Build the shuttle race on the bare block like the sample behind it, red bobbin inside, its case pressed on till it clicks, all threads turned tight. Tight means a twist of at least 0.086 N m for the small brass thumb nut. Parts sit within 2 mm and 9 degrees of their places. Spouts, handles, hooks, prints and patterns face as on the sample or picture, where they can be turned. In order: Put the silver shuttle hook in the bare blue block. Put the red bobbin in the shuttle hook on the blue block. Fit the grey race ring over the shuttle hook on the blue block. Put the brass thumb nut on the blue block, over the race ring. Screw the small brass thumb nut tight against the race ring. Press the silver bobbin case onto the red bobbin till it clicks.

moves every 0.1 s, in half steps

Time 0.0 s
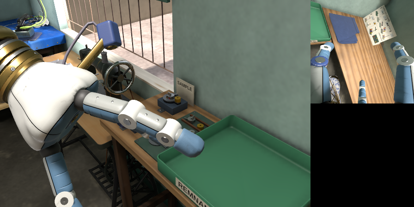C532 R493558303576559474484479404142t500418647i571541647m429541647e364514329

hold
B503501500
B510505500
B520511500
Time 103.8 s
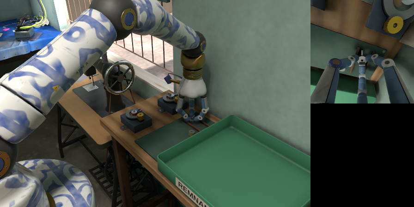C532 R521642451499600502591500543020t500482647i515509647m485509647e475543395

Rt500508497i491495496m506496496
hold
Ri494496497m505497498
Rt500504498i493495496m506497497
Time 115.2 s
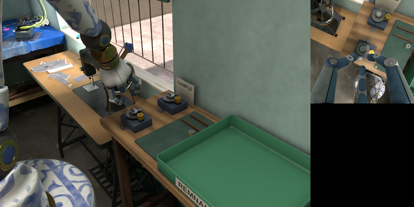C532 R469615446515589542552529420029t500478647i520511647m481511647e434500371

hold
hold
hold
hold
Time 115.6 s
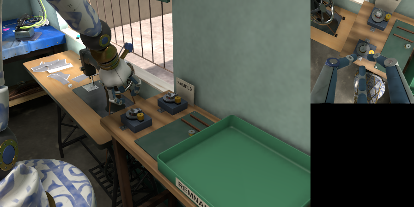C532 R469615446515589542552529420029t500478647i520511647m481511647e434500371

done
